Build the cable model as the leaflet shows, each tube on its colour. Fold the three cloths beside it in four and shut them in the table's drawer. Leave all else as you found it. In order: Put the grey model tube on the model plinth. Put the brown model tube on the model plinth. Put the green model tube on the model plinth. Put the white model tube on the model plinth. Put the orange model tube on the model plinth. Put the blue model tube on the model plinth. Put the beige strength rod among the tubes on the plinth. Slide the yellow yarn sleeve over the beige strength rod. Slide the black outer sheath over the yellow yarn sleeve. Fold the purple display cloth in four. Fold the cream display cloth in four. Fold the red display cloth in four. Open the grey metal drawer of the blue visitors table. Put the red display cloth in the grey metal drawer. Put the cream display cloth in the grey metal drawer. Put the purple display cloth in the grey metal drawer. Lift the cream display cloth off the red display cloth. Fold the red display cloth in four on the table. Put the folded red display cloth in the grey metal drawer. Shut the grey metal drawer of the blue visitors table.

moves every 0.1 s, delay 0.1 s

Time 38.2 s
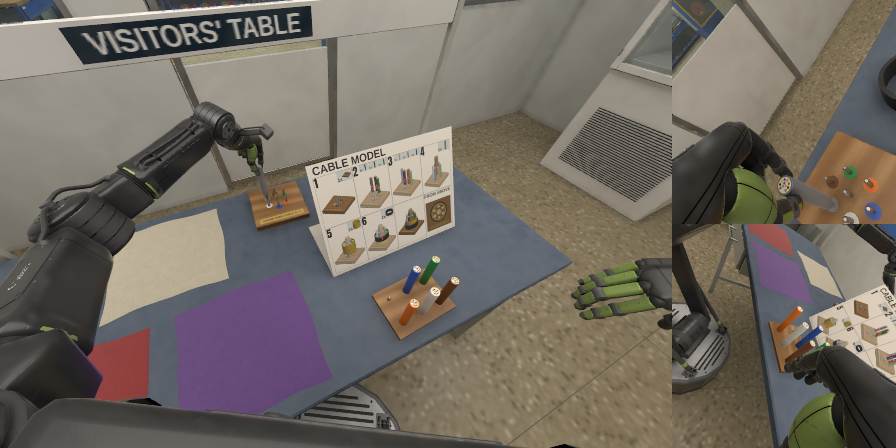C550 R617601283499600500402499519096t515488623i521606624m504606625r487607622l472604602e629538211 L444613401500600500489500401007t517469624i517439625m506455562r490457556l478458550e407571308 E505550

hold
L499500499
L499502499
L499503499
L499504499
L499504499
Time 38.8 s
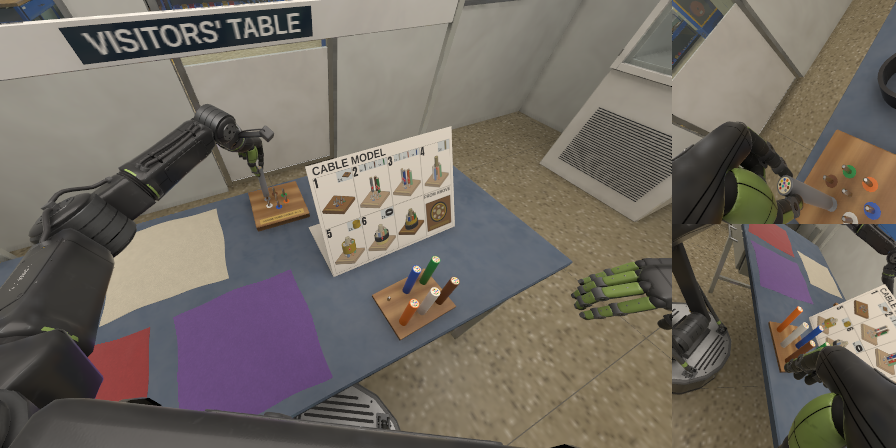C550 R617601283499600500402499519096t515488623i521606624m504606625r487607622l472604602e629538211 L444615401500600500489500401007t517469624i517439625m506455562r490457556l478458550e407572307 E505550

L499504499
L499503499
L499503499
L499503499
L499502499
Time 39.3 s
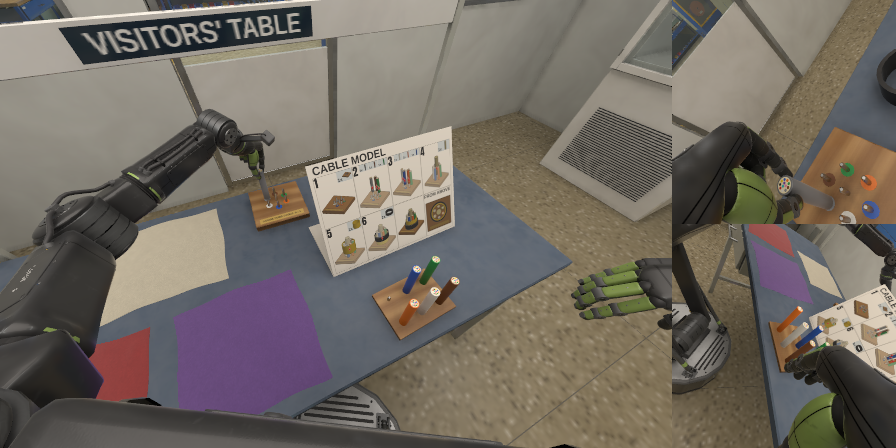C550 R617601283499600500402499519096t515488623i521606624m504606625r487607622l472604602e629538211 L444617401500600500489500401007t517469624i517439625m506455562r490457556l478458550e407573307 E505550

L499501499
L499501499
L499502499
L499502499
L499501499
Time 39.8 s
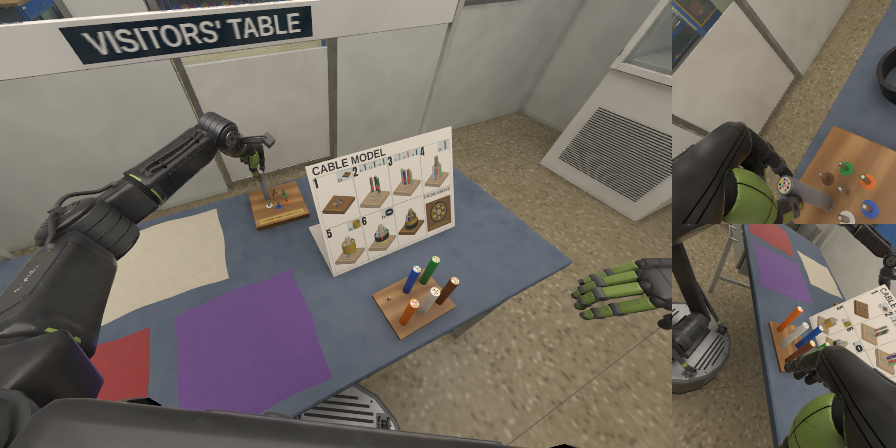C550 R617601283499600500402499519096t515488623i521606624m504606625r487607622l472604602e629538211 L444618401500600500489500401007t517469624i517439625m506455562r490457556l478458550e407574307 E505550

L499501499
L499502499
L499503499
L499504499
L499499499
Lt503484495
hold
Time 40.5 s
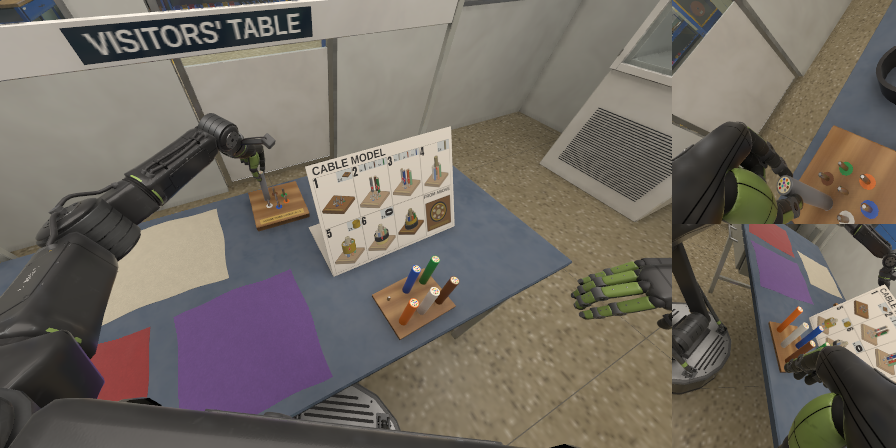C550 R617601284499600500402499519096t515488623i521606624m504606625r487607622l472604602e629539211 L444618401500600500489500401007t517469624i517439625m506455562r490457556l478458550e407574307 E505550

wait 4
L499500499
L499501499
L499502499
hold
L499503499
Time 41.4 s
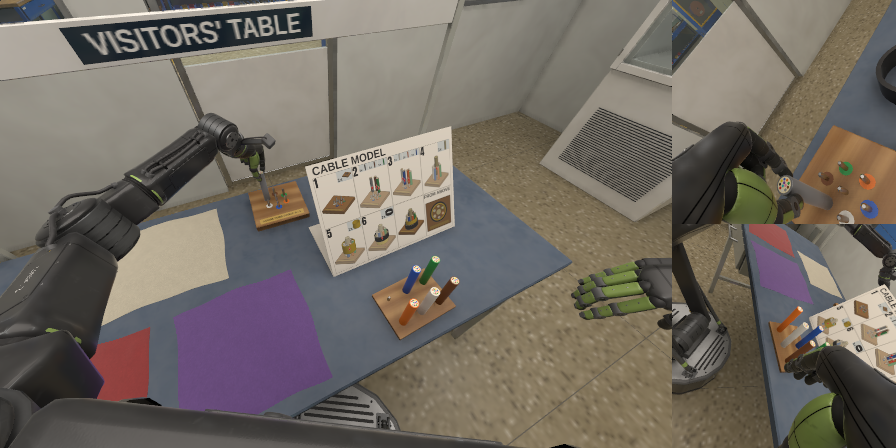C550 R617601284499600500402499519096t515488623i521606624m504606625r487607622l472604602e629538211 L444619401500600500489500401007t517469624i517439625m506455562r490457556l478458550e407574307 E505550

L499504499
hold
L499505499
hold
L499506499
L499507499
L499500500500500500500
hold
L499500500
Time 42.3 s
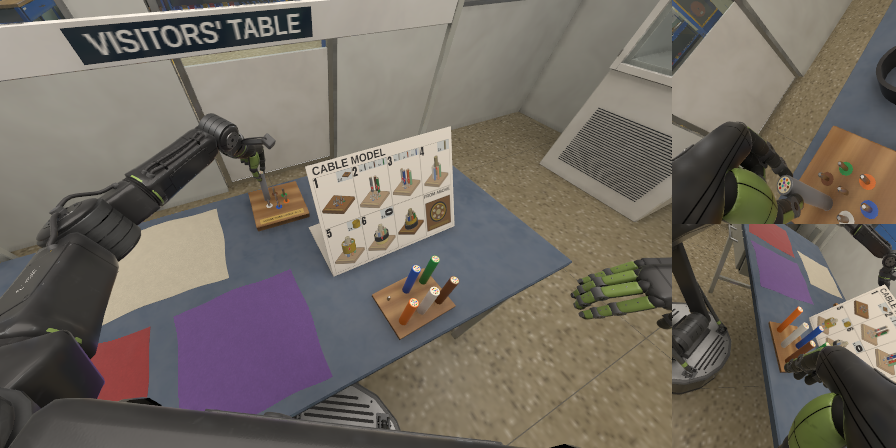C550 R617601284499600500402499519096t515488623i521606624m504606625r487607622l472604602e629539212 L444618401500600501489501401007t517469624i517440625m506455562r490457556l478458550e407574308 E505550

hold
L499500498
hold
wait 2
L499499499
L499498499
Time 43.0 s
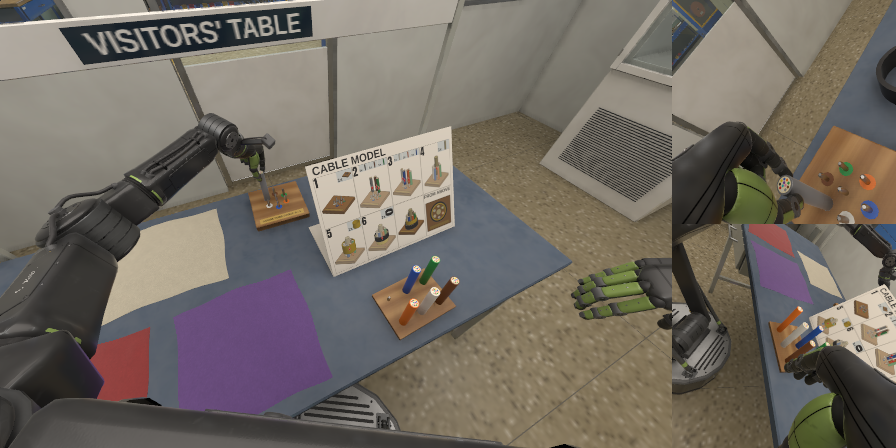C550 R617601284499600500402499519096t515488623i521606624m504606625r487607622l472604602e629539211 L444618401500600501489501401007t517469624i517439625m506455562r490457556l478458550e407574307 E505550

hold
L499497499
L499496499
hold
hold
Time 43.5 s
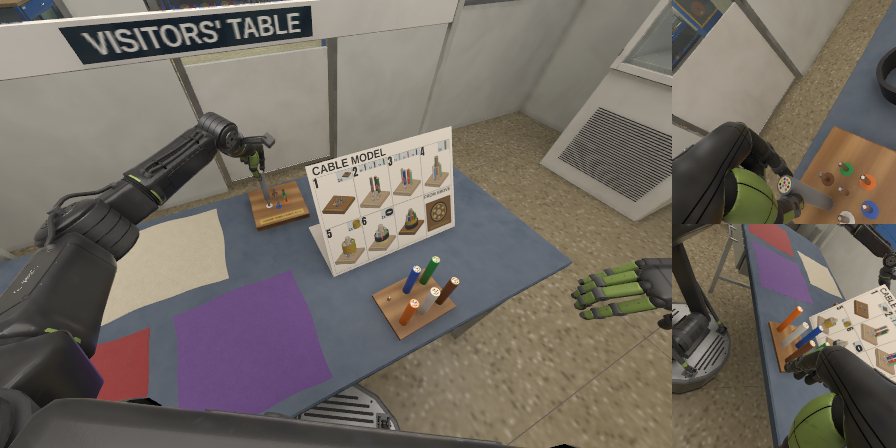C550 R617601283499600500402499519096t515488623i521606624m504606625r487607622l472604602e629538211 L444618401500600501489501401007t518469624i517439625m506455562r490457556l478458550e407574307 E505550

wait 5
L499500499t501484495
hold
L499501499
hold
L499500499
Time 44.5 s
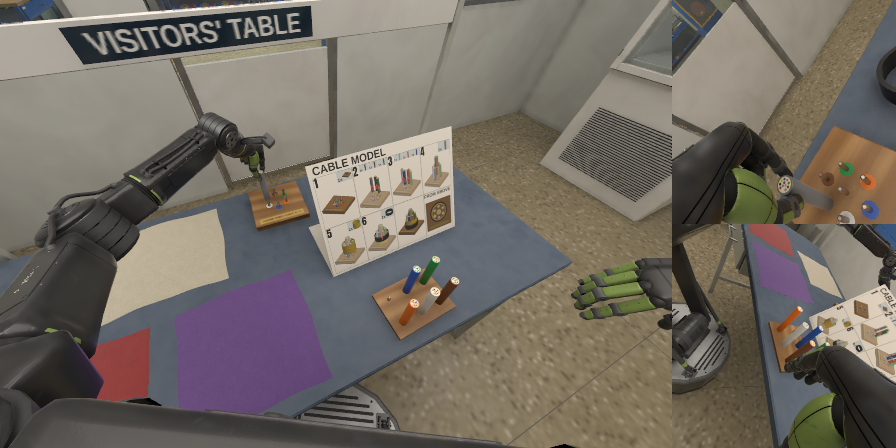C550 R617601283499600500402499519096t515488623i521606624m504606625r487607622l472604602e629538211 L444618401500600500489501401007t517469624i517439625m506455562r490457556l478458550e407574307 E505550

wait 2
Lt500492498i500508498
Lt501500500i500501500
Lt500502500i500498500
Lt500504500i500496500
Lt499508500i500491500m500500502r500501502l500501501
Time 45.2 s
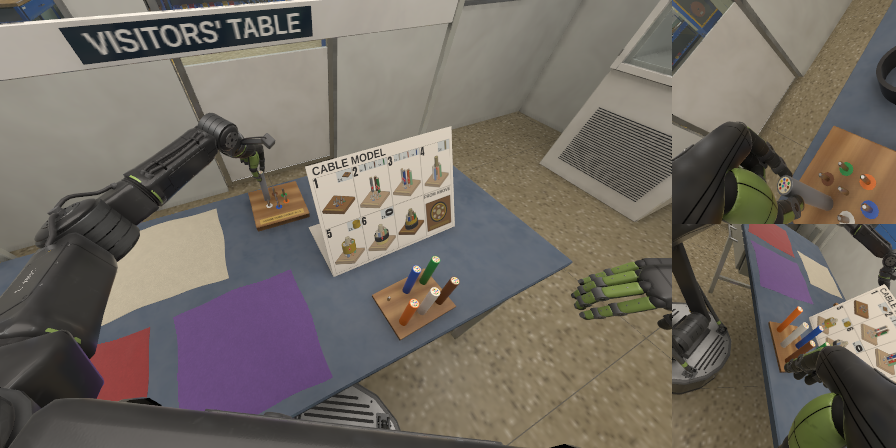C550 R617601283499600500402499519096t515488623i521606624m504606625r487607622l472604602e629538211 L444618401500600501489501401010t517471624i516438626m506455562r490457556l478458550e407574307 E505550

Lt499508500i500491500m500502507r500504504l501502505
Lt498505500i499494500m500501508r500501505l500501504
Lm500501508r500501503l501502504
Lt499500500m500500505r500500506l501501504
Lm500500504l501501504
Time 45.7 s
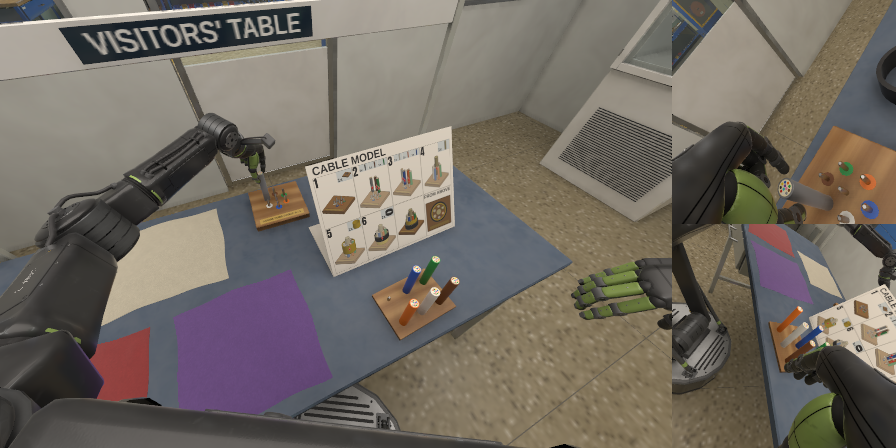C550 R617601283499600500402499519096t515488623i521606624m504606625r487607622l472604602e629538211 L444618401500600501489501401021t515478624i515429626m506457571r490459561l478461555e407574307 E505550

hold
Lr500500502
Ll500500501
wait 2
L499492499
L499484499
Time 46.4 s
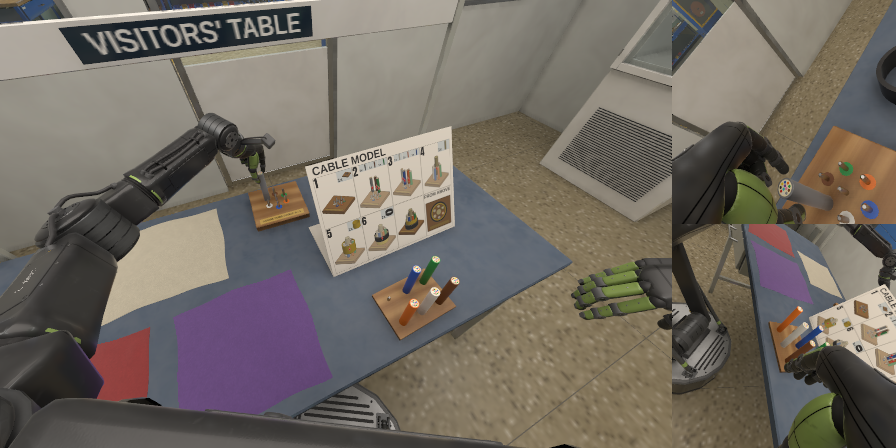C550 R617601283499600500402499519096t515488623i521606624m504606625r487607622l472604602e629538211 L444618401500600500489500401021t515478624i515428626m507457574r490460566l479461559e407574307 E505550

L499474498
L500469494500501500500t500501500i500499500
L501469480500503500500
L503475465499504500500i500498500
L503482454499505500500t500501500
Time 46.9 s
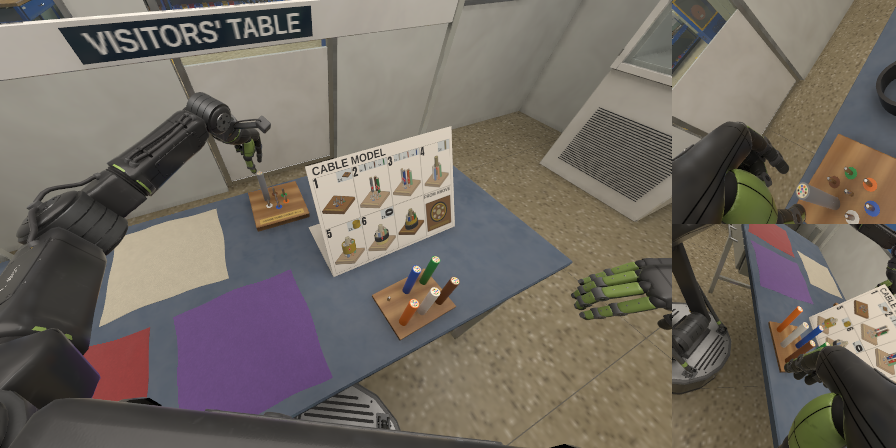C550 R617601283499600500402499519096t515488623i521606624m504606625r487607622l472604602e629538211 L444604395500600501487501401022t515479624i515428626m507457574r490460566l479461559e400570304 E505550

L504489449499506500500t500502500e469496476
L506494448499507499500
L509495449499507499500t500502500i500499500
L514496450499507500500
L518497451499506500500i500499500
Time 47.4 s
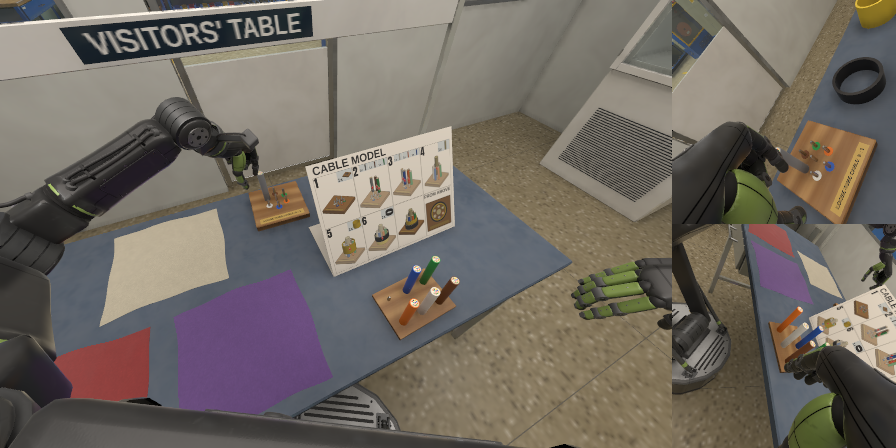C550 R617600284499600500402499519096t515488623i521606624m504606625r487607622l472604602e629539211 L448600369500600501476501403025t515481624i515426626m507457574r490460566l479461559e386568292 E505550

L523498453499507500500
L527498454499507499500
L531499457499507499500
L533501458499507500500
L535501460499508500500
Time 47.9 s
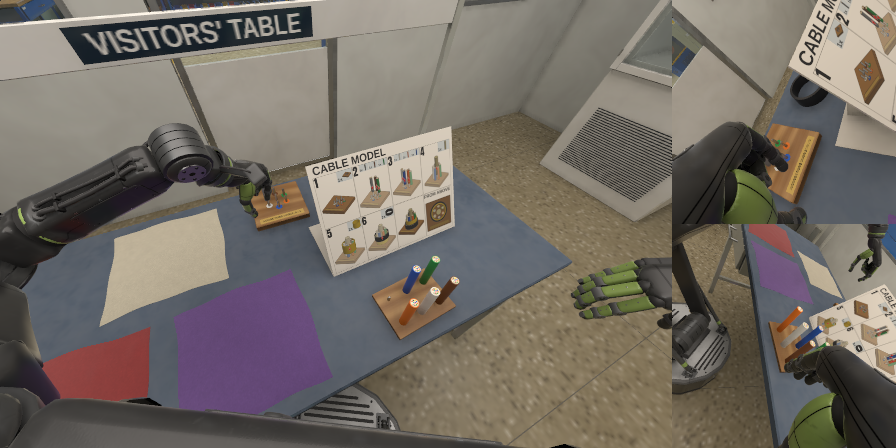C550 R617601284499600500402499519096t515488623i521606624m504606625r487607622l472604602e629539211 L461599345500600501464501407025t515481624i515425626m506457574r490460566l479461559e385570290 E505550

L536501462499507500500e513504515
L537502463499507500500
L537501464500507500500
L538501466499507499500
L540501469499507499500
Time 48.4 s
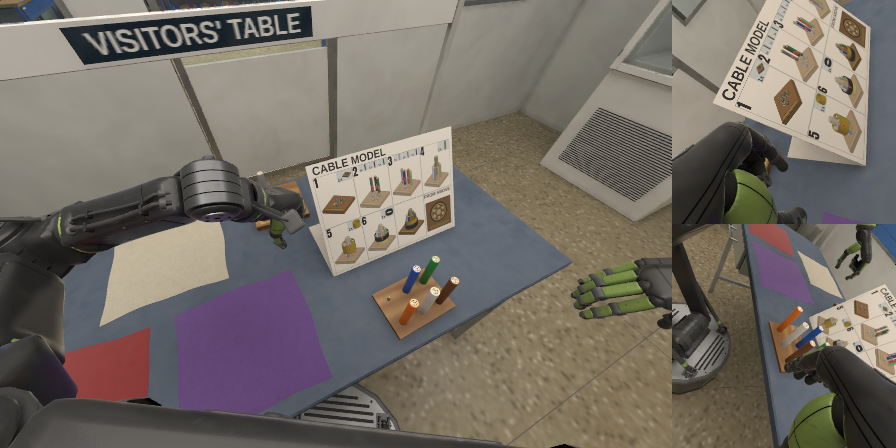C550 R617601284499600500402499519096t515488623i521606624m504606625r487607622l472604602e629539211 L481600325500600501452500412025t515481624i515425626m506457574r490460566l479461559e396574300 E505550

L543502473500507500500
L545502477500506500500
L548502482500506500500
L549503487500506500500e554504519
L549503493500505500500e551500515
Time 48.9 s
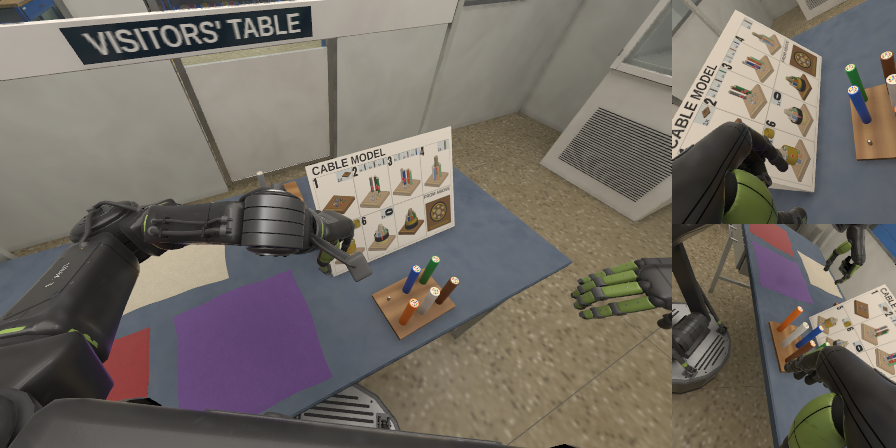C550 R617601284499600500402499519096t515488623i521606624m504606625r487607622l472604602e629539211 L505602312500600500442500419025t515481624i515425626m506457574r490460566l479461559e423578313 E505550

L550503497500505499500e550499511
L550503499500505499500
L550503500500505499500
L550502500501505499500
L550502500501505499500
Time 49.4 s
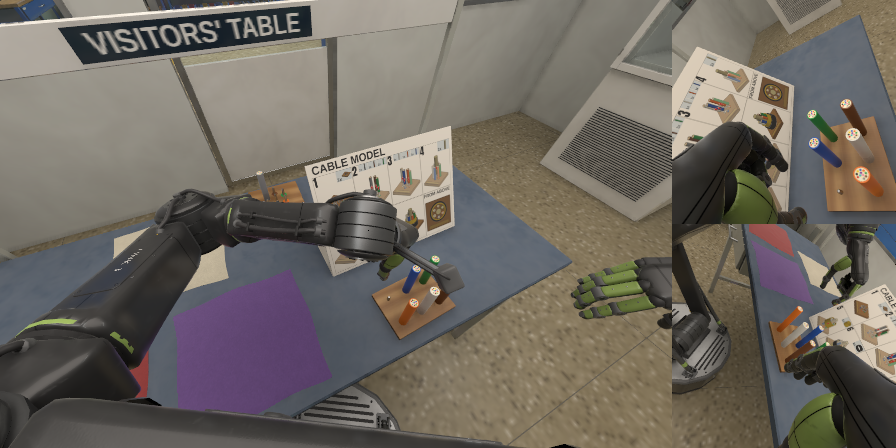C550 R616600284499600500402499519096t515488623i521606624m504606625r487607622l472604602e629538211 L533604311499600499435499424025t515481624i515425626m507457574r490460566l479461559e448578316 E505550

L551502501501505499500e543487499
L549503501500504499500e539473501
L543504502500504499500e535468500
L536507501500504499500e528474498
L523513501e519491496
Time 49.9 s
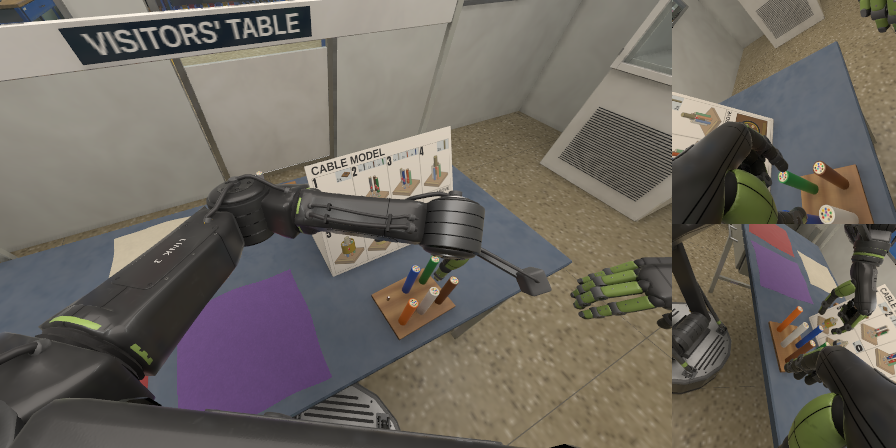C550 R616601284499600500402499519096t515488623i521606624m504606625r487607622l472604602e628538211 L558606311499600500428499430025t515481624i515425626m506457574r490460566l479461559e468566315 E505550

L511518500e510504496
L502518500
L499513500
L499507500
L499502499
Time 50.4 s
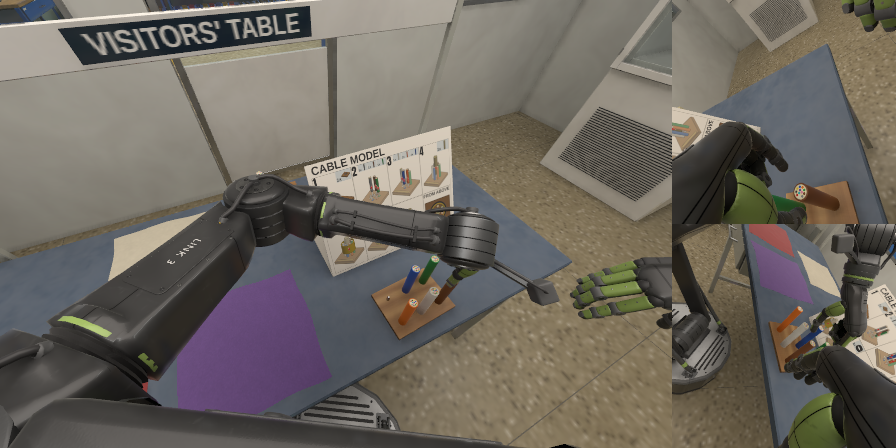C550 R616601284499600500402499519096t515488623i521606624m504606625r487607622l472604602e629538211 L564614311500600499428499431025t515481624i515425626m507457574r490460566l479461559e470568314 E505550

hold
hold
L498500499501500500500t500499500
L498502499i500502500
L498505498t500495500i500506499m500500499r500500499
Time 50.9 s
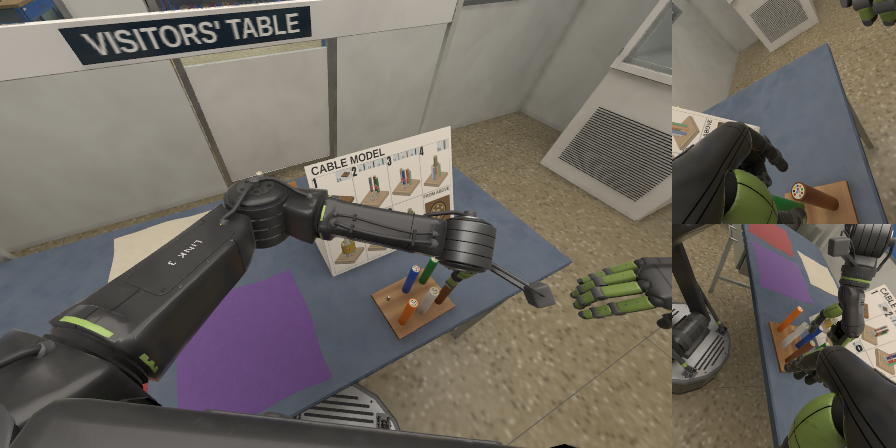C550 R616601284499600500402499519096t515488623i521606624m504606625r487607622l472604602e629538211 L563616311500600500428500431025t515481624i515425626m506457574r490460566l479461559e470569314 E505550

L498507498t500498500i500502500m499500500r500501500
L498508498t500495499i500505499r500500499
L499508499t500501500i500499500m500500501r500500501
L499507499t500501500
L499506499
